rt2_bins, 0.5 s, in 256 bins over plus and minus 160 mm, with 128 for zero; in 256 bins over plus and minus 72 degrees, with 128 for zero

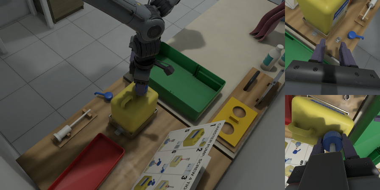R 480 -125 194, 0 0 -100, -64 77 0, 48. L 357 -42 138, 41 -59 -70, -82 -57 0, 38. Base. Camera 849 -504 887, -40 42 -82, 65 75 7

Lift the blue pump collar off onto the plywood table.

0 128 128 129 128 128 234 151 128 128 128 128 128 128 153 128 128 128
